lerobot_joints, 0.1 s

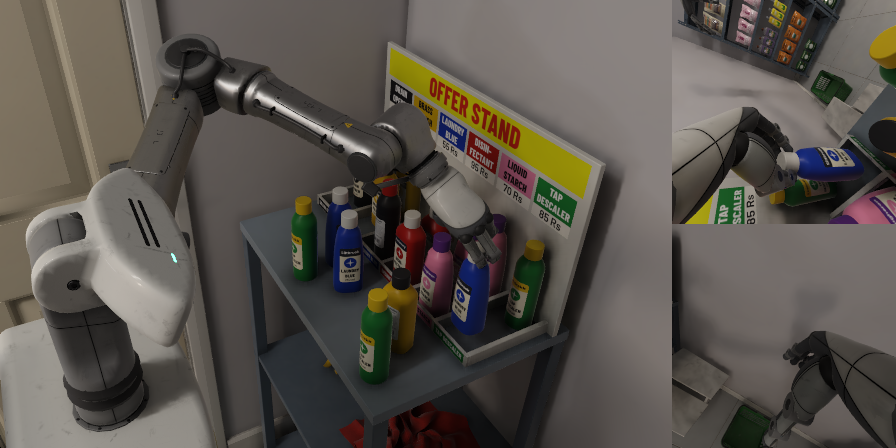R joints 16 127 16 104 120 -74 26, 489 -465 435, 0 0 -100, 100 0 0, 104, tips 9 -10 133, 25 112 135, 7 113 135, -11 113 131. L joints 107 79 -96 123 103 -31 -37, 633 175 207, 53 -1 -85, 1 100 0, 23, tips 15 -30 134, 26 -69 136, 7 -69 135, -11 -46 60. Torso joints 653. Base. Camera 68 -439 826, 37 73 -58, 89 -45 0
{"right_j1.pos": 15.8, "right_j2.pos": 127.2, "right_j3.pos": 15.5, "right_j4.pos": 103.7, "right_j5.pos": 119.8, "right_j6.pos": -74.0, "right_j7.pos": 25.9, "right_grip.pos": 100, "right_thumb_x.pos": 8.8, "right_thumb_y.pos": -10.0, "right_thumb_z.pos": 133.1, "right_index_x.pos": 24.9, "right_index_y.pos": 112.2, "right_index_z.pos": 134.9, "right_middle_x.pos": 6.5, "right_middle_y.pos": 112.7, "right_middle_z.pos": 135.3, "right_ring_x.pos": -11.4, "right_ring_y.pos": 113.1, "right_ring_z.pos": 131.3, "left_j1.pos": 107.2, "left_j2.pos": 78.9, "left_j3.pos": -96.1, "left_j4.pos": 122.7, "left_j5.pos": 102.9, "left_j6.pos": -31.0, "left_j7.pos": -36.5, "left_grip.pos": 22, "left_thumb_x.pos": 15.2, "left_thumb_y.pos": -30.2, "left_thumb_z.pos": 133.9, "left_index_x.pos": 25.8, "left_index_y.pos": -69.4, "left_index_z.pos": 135.6, "left_middle_x.pos": 6.6, "left_middle_y.pos": -69.2, "left_middle_z.pos": 135.2, "left_ring_x.pos": -10.7, "left_ring_y.pos": -46.3, "left_ring_z.pos": 60.1, "t1.pos": 653.0, "forward.pos": 0.0, "left.pos": 0.0, "turn_left.pos": 0.0}

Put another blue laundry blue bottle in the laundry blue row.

{"right_j1.pos": 15.9, "right_j2.pos": 127.2, "right_j3.pos": 15.5, "right_j4.pos": 103.7, "right_j5.pos": 119.8, "right_j6.pos": -74.1, "right_j7.pos": 25.9, "right_grip.pos": 100, "right_thumb_x.pos": 8.8, "right_thumb_y.pos": -9.9, "right_thumb_z.pos": 133.1, "right_index_x.pos": 24.9, "right_index_y.pos": 112.2, "right_index_z.pos": 134.9, "right_middle_x.pos": 6.5, "right_middle_y.pos": 112.7, "right_middle_z.pos": 135.4, "right_ring_x.pos": -11.4, "right_ring_y.pos": 113.0, "right_ring_z.pos": 131.4, "left_j1.pos": 107.4, "left_j2.pos": 78.7, "left_j3.pos": -95.0, "left_j4.pos": 121.4, "left_j5.pos": 105.8, "left_j6.pos": -32.6, "left_j7.pos": -38.4, "left_grip.pos": 8, "left_thumb_x.pos": 18.0, "left_thumb_y.pos": -58.9, "left_thumb_z.pos": 123.1, "left_index_x.pos": 23.6, "left_index_y.pos": -54.0, "left_index_z.pos": 130.5, "left_middle_x.pos": 5.8, "left_middle_y.pos": -56.8, "left_middle_z.pos": 129.2, "left_ring_x.pos": -10.7, "left_ring_y.pos": -46.1, "left_ring_z.pos": 60.4, "t1.pos": 653.1, "forward.pos": -0.1, "left.pos": -0.1, "turn_left.pos": 0.0}
